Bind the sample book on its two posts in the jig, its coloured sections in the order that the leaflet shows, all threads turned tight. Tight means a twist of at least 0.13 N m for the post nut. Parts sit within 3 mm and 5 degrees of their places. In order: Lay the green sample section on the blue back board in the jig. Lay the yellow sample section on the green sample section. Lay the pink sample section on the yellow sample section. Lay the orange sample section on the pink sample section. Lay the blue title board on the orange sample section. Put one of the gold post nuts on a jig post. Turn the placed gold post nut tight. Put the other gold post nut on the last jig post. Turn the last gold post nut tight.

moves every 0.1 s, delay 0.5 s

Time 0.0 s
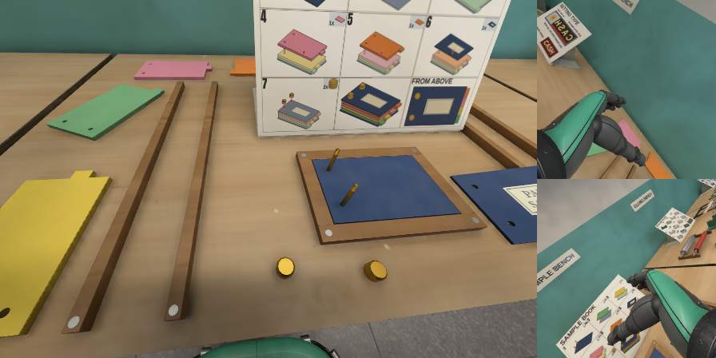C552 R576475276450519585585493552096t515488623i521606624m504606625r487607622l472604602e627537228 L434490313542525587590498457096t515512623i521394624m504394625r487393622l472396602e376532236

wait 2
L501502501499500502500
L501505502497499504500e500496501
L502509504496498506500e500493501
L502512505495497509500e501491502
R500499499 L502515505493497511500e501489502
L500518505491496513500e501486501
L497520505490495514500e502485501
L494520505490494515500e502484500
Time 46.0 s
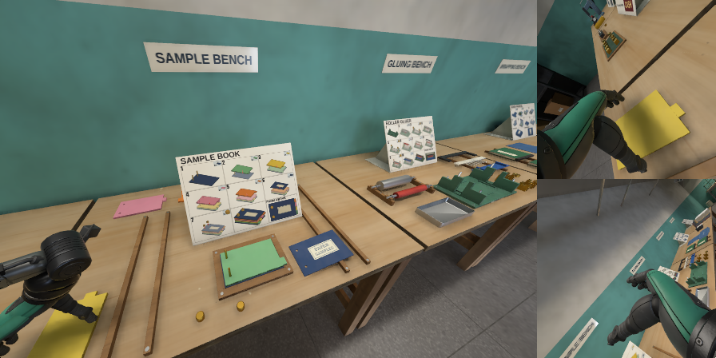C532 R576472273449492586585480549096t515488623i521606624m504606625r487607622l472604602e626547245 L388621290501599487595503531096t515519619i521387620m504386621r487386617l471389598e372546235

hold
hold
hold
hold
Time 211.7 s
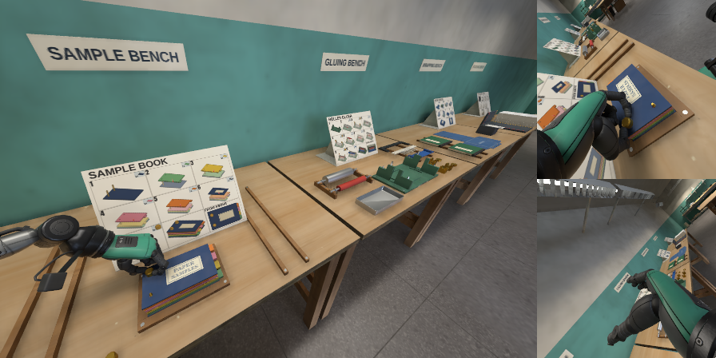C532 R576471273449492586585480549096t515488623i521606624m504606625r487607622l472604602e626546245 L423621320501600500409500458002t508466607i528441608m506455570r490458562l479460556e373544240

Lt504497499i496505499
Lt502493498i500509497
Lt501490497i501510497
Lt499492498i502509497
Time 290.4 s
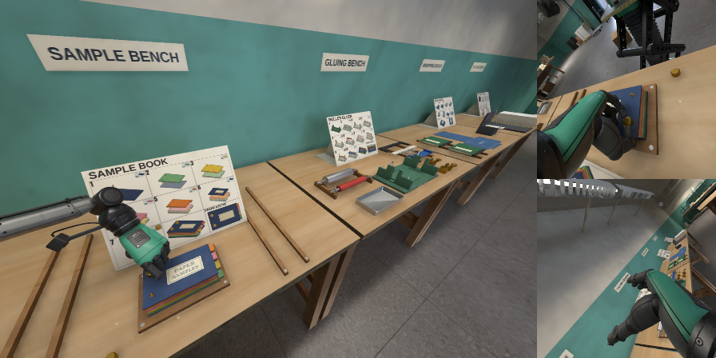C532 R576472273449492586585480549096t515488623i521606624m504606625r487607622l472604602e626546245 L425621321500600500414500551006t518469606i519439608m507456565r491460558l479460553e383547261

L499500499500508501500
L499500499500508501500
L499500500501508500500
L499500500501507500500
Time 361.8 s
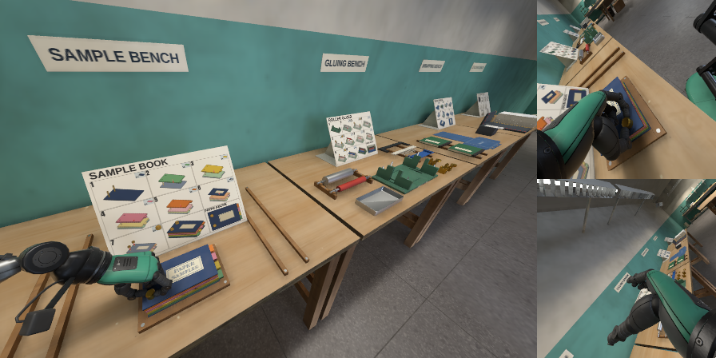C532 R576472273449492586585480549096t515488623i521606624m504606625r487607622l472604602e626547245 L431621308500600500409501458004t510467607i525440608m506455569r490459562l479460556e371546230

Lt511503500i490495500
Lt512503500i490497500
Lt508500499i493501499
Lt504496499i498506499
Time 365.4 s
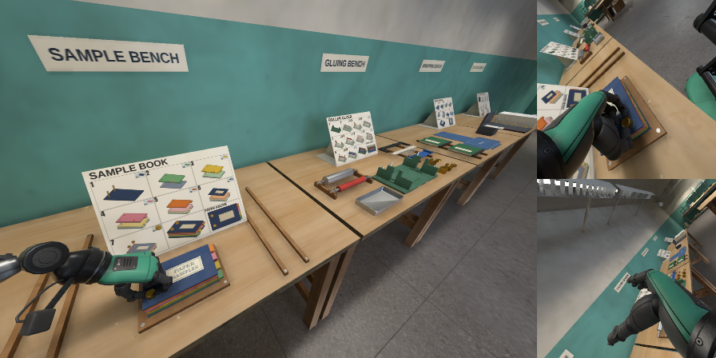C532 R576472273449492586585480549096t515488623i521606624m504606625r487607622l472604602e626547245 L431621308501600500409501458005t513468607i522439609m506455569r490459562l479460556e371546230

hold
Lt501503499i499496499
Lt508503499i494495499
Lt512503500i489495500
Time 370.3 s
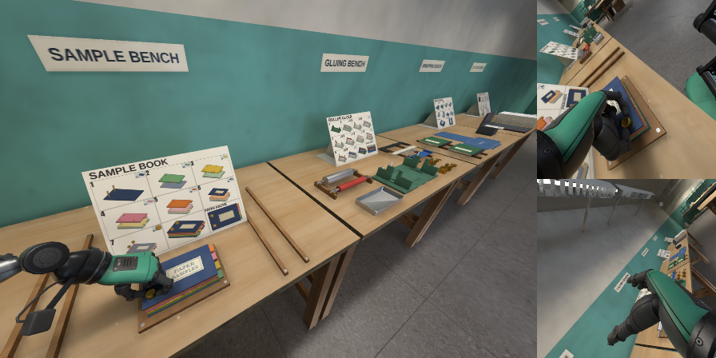C532 R576472273449492586585480549096t515488623i521606624m504606625r487607622l472604602e626547245 L431621308500600500409500458010t513470606i522435608m506455569r490459562l479460556e371546230

Lt498492497i502508496
Lt497491496i502509496
Lt497491496i503509496
Lt497490496i503509496
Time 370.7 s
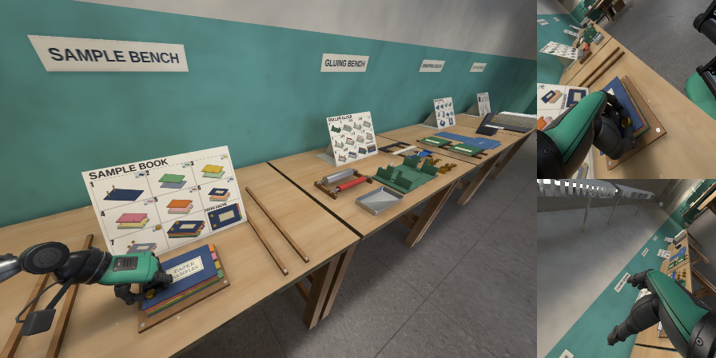C532 R576472273449492586585480549096t515488623i521606624m504606625r487607622l472604602e626547245 L431621308500600500409500458007t519469606i518439608m506455569r490459562l479460556e371546230

Lt498490496i503510496
Lt499489497i501510496
hold
Lt498498500i502502500
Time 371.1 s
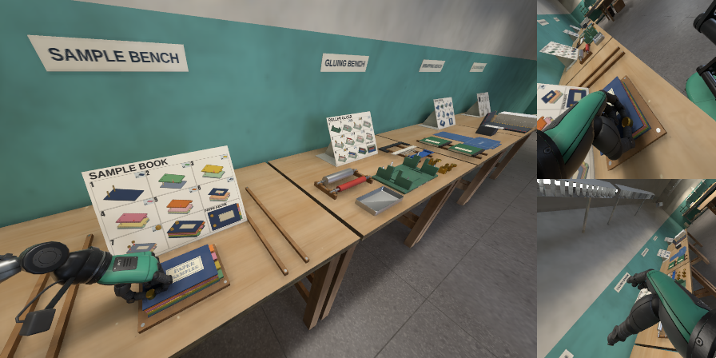C532 R576472273449492586585480549096t515488623i521606624m504606625r487607622l472604602e626547245 L431621308501600500409501458006t516468607i519439608m506455569r490459562l479460556e371546230

Lt497501499i503499499
Lt496503499i503498499
Lt500503499i500496499
Lt506504500i494495500
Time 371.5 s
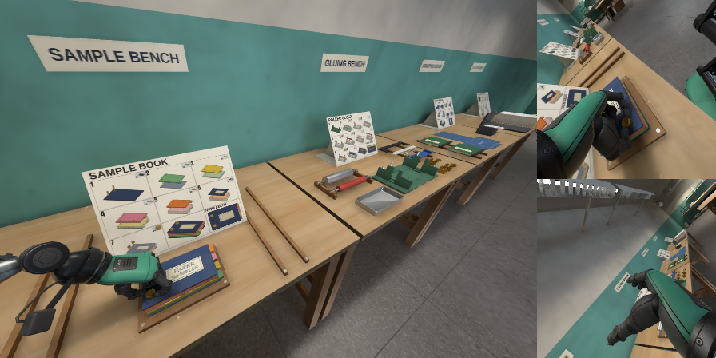C532 R576472273449492586585480549096t515488623i521606624m504606625r487607622l472604602e626547245 L431621308500600500409501458003t510467607i526441608m506455569r490459562l479460556e371546230

Lt512503500i490495500
Lt512503500i489497500
Lt508500500i494501500
Lt503496499i498506499
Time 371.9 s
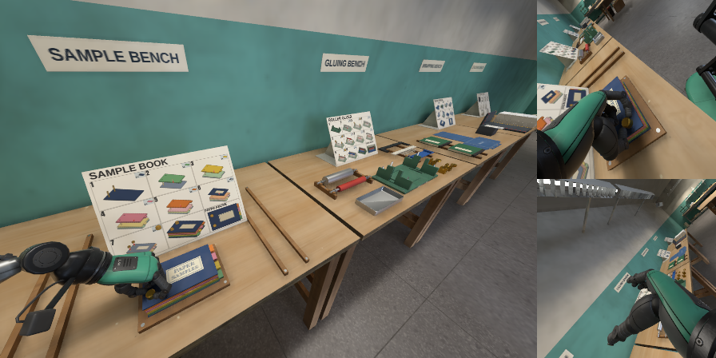C532 R576472273449492586585480549096t515488623i521606624m504606625r487607622l472604602e626547245 L431621308500600500409500458003t506466606i529440608m506455569r490459562l479460556e371546230

Lt501491498i501510498
Lt498491497i501510497
hold
Lt498492497
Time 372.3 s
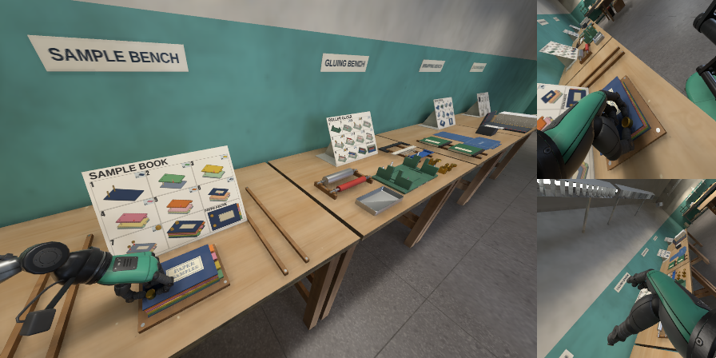C532 R576472273449492586585480549096t515488623i521606624m504606625r487607622l472604602e626547245 L431621308500600500409500458010t516471606i520435608m506455569r490459562l479460556e371546230

Lt498492497i503508496
Lt497491497i503509496
Li504509496
Lt497490496i503510496
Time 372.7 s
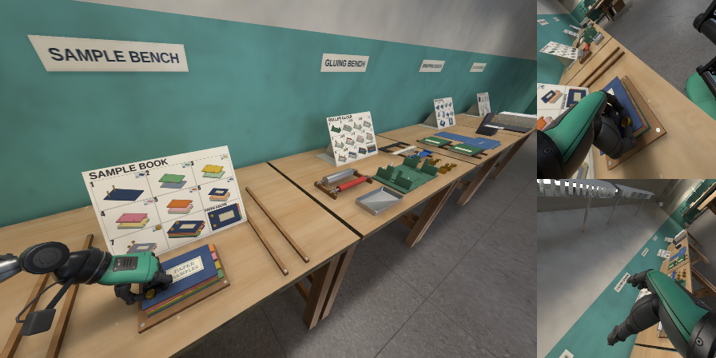C532 R576472273449492586585480549096t515488623i521606624m504606625r487607622l472604602e626547245 L431621308500600500409500458006t519469606i518439608m506455569r490459562l479460556e371546230

Lt498489496
Li500510496
Lt497497500i502503500
Lt497500500i503500500
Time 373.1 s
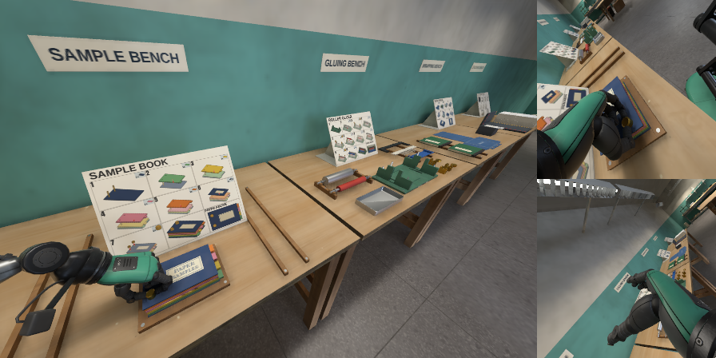C532 R576472273449492586585480549096t515488623i521606624m504606625r487607622l472604602e626547245 L431621308500600500409501458006t515468607i520439608m506455569r490459562l479460556e371546230

Lt496502499i503498499
Lt498503499i501497499
Lt504503499i497495499
Lt510504500i492495500
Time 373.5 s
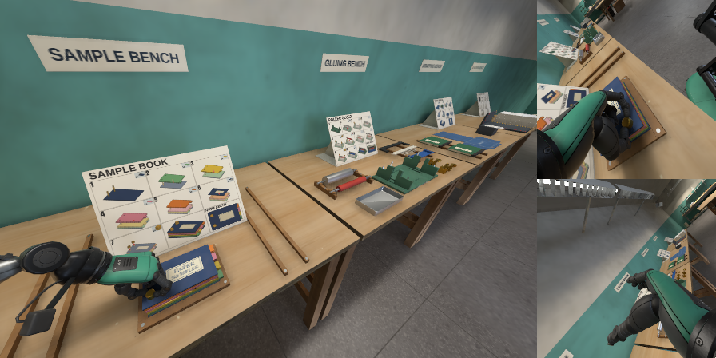C532 R576472273449492586585480549096t515488623i521606624m504606625r487607622l472604602e626547245 L431621308500600500409501458003t509466607i526441608m506455569r490459562l479460556e371546230

Lt513503500i489496500
Lt510501500i492499500
Lt505497499i496504499
Lt501493498i500509498
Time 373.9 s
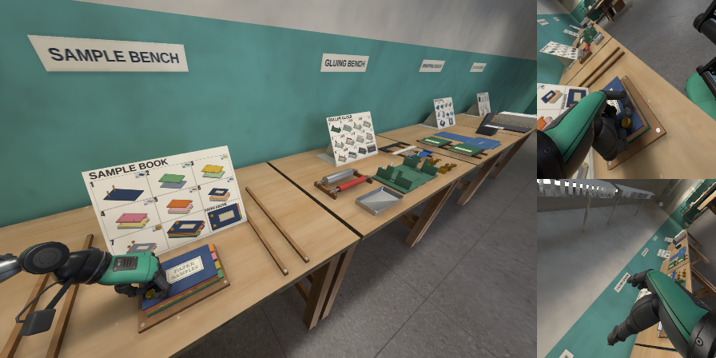C532 R576472273449492586585480549096t515488623i521606624m504606625r487607622l472604602e626547245 L431621308500600500409500458004t505467606i529440608m506455569r490459562l479460556e371546230

Lt500490498i501511498
Lt498492498
Li502508497
Lt497492496i502508496
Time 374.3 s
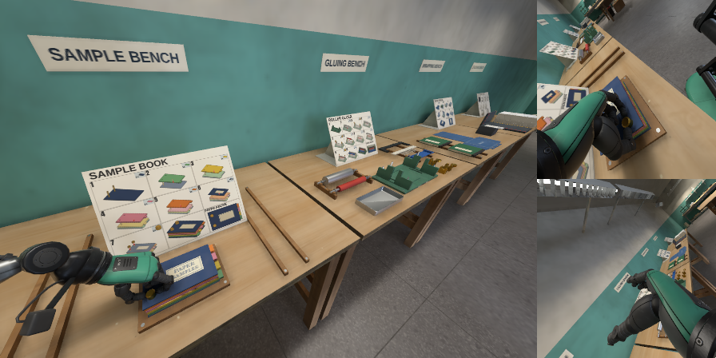C532 R576472273449492586585480549096t515488623i521606624m504606625r487607622l472604602e626547245 L431621308500600500409500458011t518471606i519435608m506455569r490459562l479460556e371546230

L500501500t497491496i503509496
Lt497490496i503509496
Lt497490496i503509496
Lt498489496i502510496
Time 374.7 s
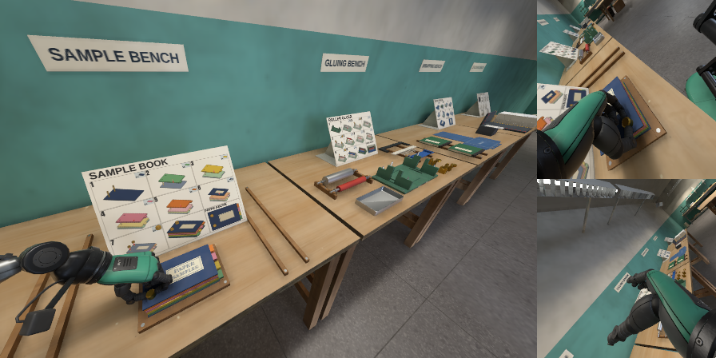C532 R576472273449492586585480549096t515488623i521606624m504606625r487607622l472604602e626547245 L431621308500600500409500458006t518469607i518439608m506455569r490459562l479460556e371546230

Li501510496
Lt500489497
Lt501492498i499507497
Lt498497499i501502499
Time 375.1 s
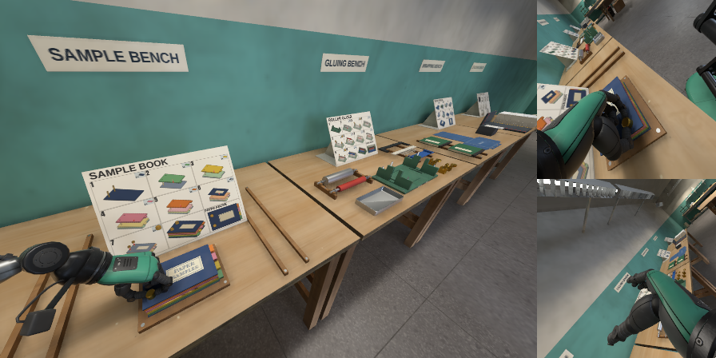C532 R576472273449492586585480549096t515488623i521606624m504606625r487607622l472604602e626547245 L431621308500600500409501458006t513468607i522439608m506455569r490459562l479460556e371546230

Lt496502499i503498499
Lt497503499i503497500
Lt502504500i499495500
Lt508504500i494495500
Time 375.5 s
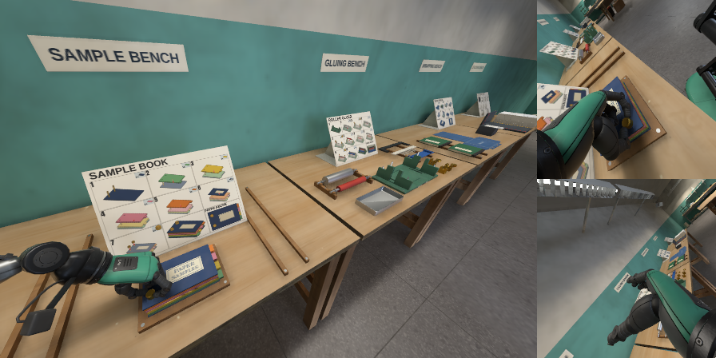C532 R576472273449492586585480549096t515488623i521606624m504606625r487607622l472604602e626547245 L431621308500600500409500458003t509466607i526441608m506455569r490459562l479460556e371546230

Lt511503500i490496500
Lt499500500i501500500
Lt500501500i500499500m500500502r500500501
Lt503502500i496499500m500501505r500500502l500501502
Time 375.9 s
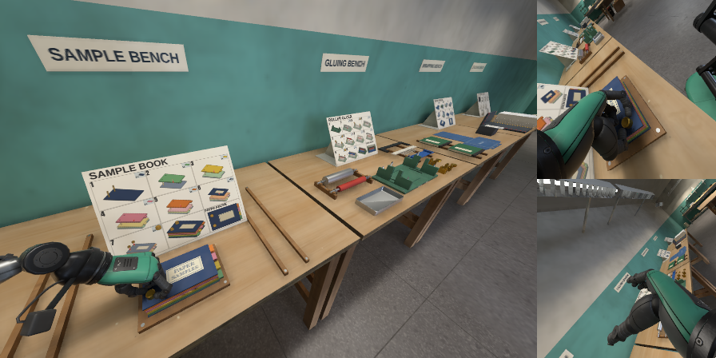C532 R576472273449492586585480549096t515488623i521606624m504606625r487607622l472604602e626547245 L431622307500600500409500458005t505467606i529439608m506455569r490459562l479460556e371546230

Li493498500l500501503
Lt505504500i495497500r500500502
L500499500i498498500l500500502
L499499500500499501500i498498500r500501501l500500501
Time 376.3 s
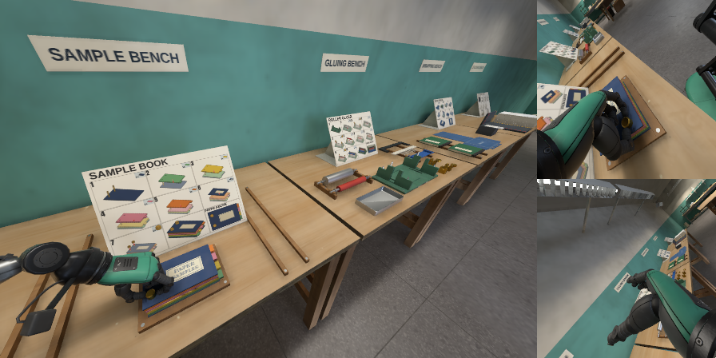C532 R576472273449492586585480549096t515488623i521606624m504606625r487607622l472604602e626547245 L431621308500600500409500458010t512470606i524435608m506455569r490459562l479460556e371546230

L499499500500497501500r500501501
L500499500500493500500
L500500500500488500500
L500500499500484500500
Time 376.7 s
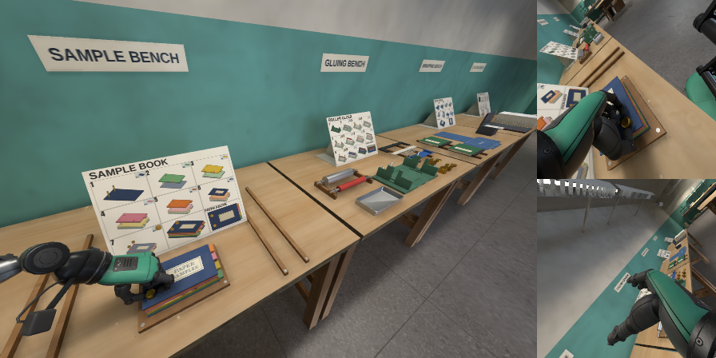C532 R576472273449492586585480549096t515488623i521606624m504606625r487607622l472604602e626547245 L431621308500600500409500458014t517473606i518433608m506456574r490459564l479461559e371546230

L500500499500481500500
L500500499500479499500
L500500499500480500500
L500500499500483500500
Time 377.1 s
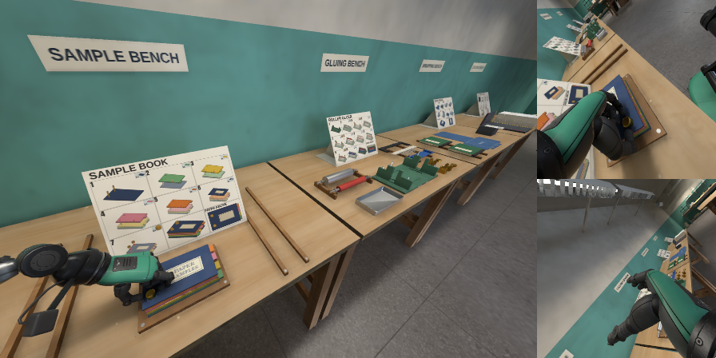C532 R576472273449492586585480549096t515488623i521606624m504606625r487607622l472604602e626547245 L431621308500600500413500451015t517475606i517431608m506456574r490460566l479461559e371546229

L500500500500488500500
L500500500500492499500
L500500500500496500500
hold
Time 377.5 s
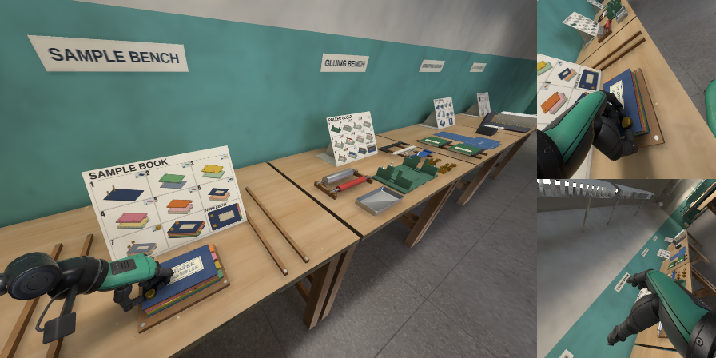C532 R576472273449492586585480549096t515488623i521606624m504606625r487607622l472604602e626547245 L430621307500600500429500429015t517475606i517431608m506456574r490460566l479461559e371545225

hold
L499500500t500499500i500501500
Lt500495500i501505500
L498500499
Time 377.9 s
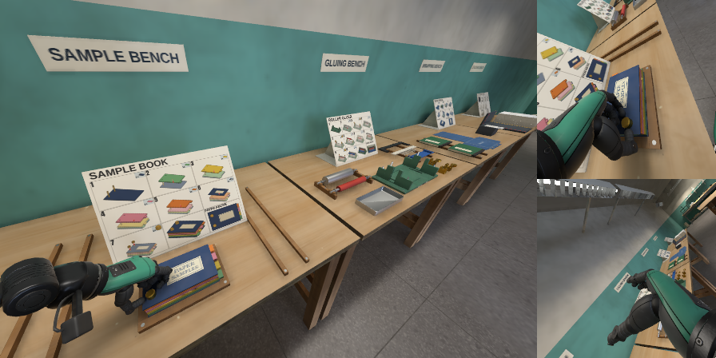C532 R576472273449492586585480549096t515488623i521606624m504606625r487607622l472604602e626547245 L431621307500600500442500419015t517475606i517431608m506456574r490460566l479461559e371545223

Li501505500
L500500500i500505500
Lt500499500i500501499
Lt500498500i500500499
Lt500499499i501504498
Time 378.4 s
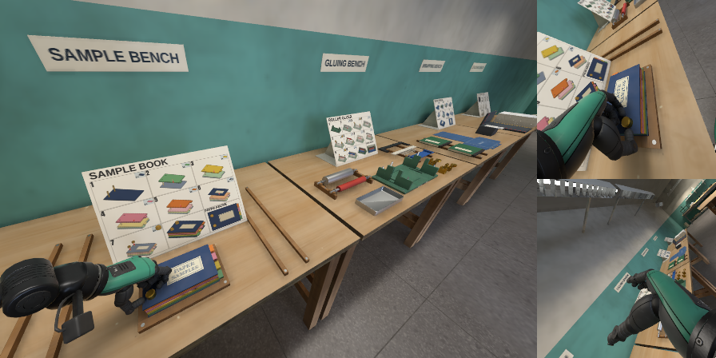C532 R576472273449492586585480549096t515488623i521606624m504606625r487607622l472604602e626547245 L430622307500600500442500419014t517473606i517433608m506456574r490460566l479461559e371545223

Lt501492496i502511495m500500498r500500498l500500498
Lt502486493i503517492m500500497r500500497
L500499500500505500500t502484492i503517491m500500497l501500497
L500499500500509500500t502483491i503518490m500500497r500500497
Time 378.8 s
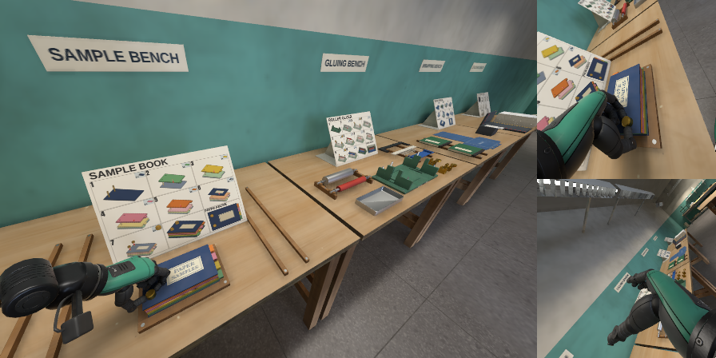C532 R576472273449492586585480549096t515488623i521606624m504606625r487607622l472604602e626547245 L430622307500600500442500419008t517469606i518437608m506456574r490460566l479461559e371545223

L500500500500512500500m500500497r500500497l501499497
L501500499500512500500i503519489m500500497
L501500499500512500500m500500497r500500497l500500498
L501500500500512500500m500500497l500500498
L500500500500512500500t502483490i504518489m500500497r500499497l500500498
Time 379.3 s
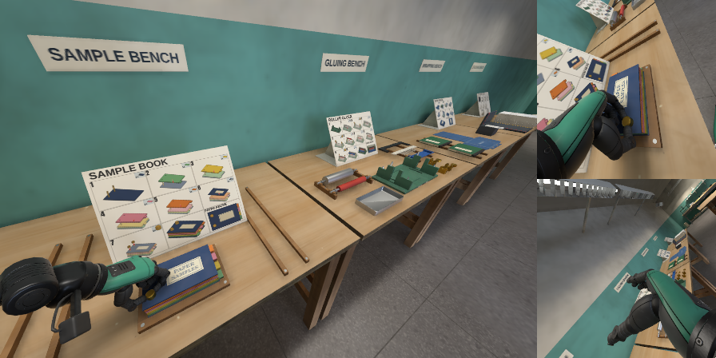C532 R576472273449492586585480549096t515488623i521606624m504606625r487607622l472604602e626547245 L430622307500600500438500421005t518468606i519439608m506456571r490460563l479461557e371545223

L500500500500512500500
L501500500500512500500m500499498l500499498
L501500499500512501500m500499498r499499499
L501500499500509501500
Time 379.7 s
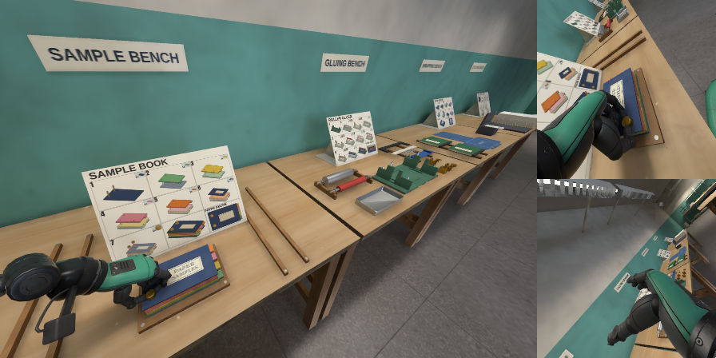C532 R576472273449492586585480549096t515488623i521606624m504606625r487607622l472604602e626547245 L430621307500600500426500433005t518468606i518439608m506456567r491460560l479460554e371545224

L501500499500506500500
L501500499500505500500r500499499l500499499
L501500499500504500500
L501500499500504500500
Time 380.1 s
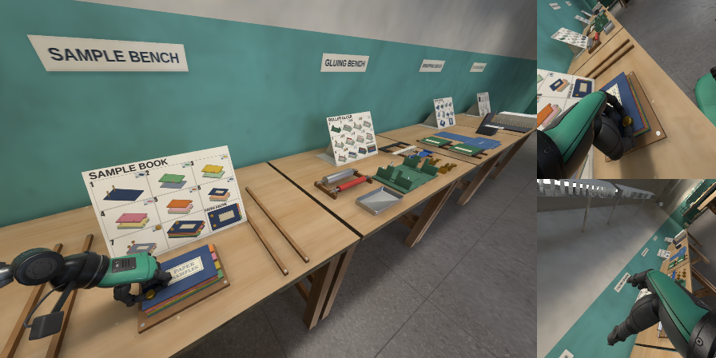C532 R576472273449492586585480549096t515488623i521606624m504606625r487607622l472604602e626547245 L430621308500600500415500447005t519468606i518439608m506456564r491459557l479460552e371546227

L501500499499504501500
L501500498499504501500
L501500498500504500500
L501500498500504500500
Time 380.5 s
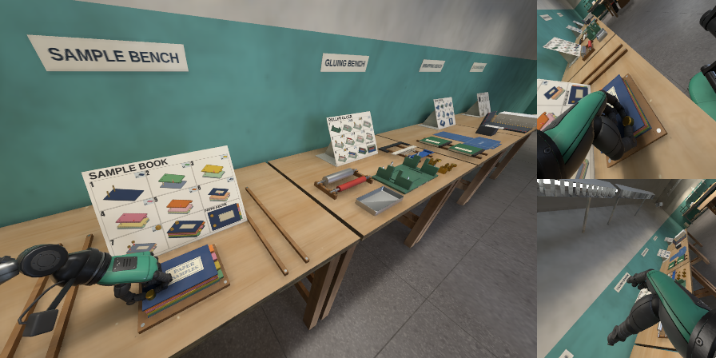C532 R576472273449492586585480549096t515488623i521606624m504606625r487607622l472604602e626547245 L431621308500600500411500455006t519468606i518439608m506455563r490458556l478459551e371546229

L501500498500505501500
L501500498500505501500
L501500498500504500500
L501500498499504500500
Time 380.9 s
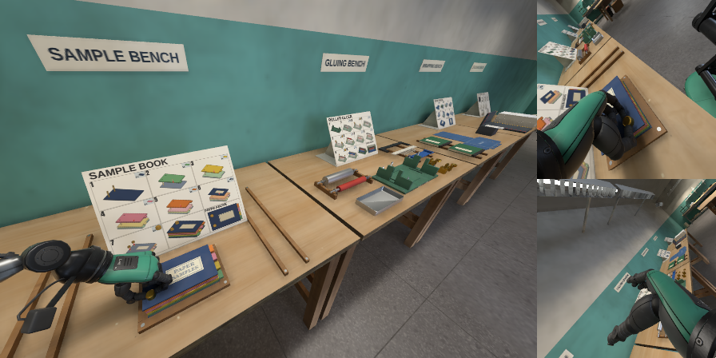C532 R576472273449492586585480549096t515488623i521606624m504606625r487607622l472604602e626547245 L431621308500600500409500459005t519468606i518439608m506455563r490457556l478458551e371547230

L501500498499504500500
L501500498500504501500
L501500498500504501500
L501500498500505501500
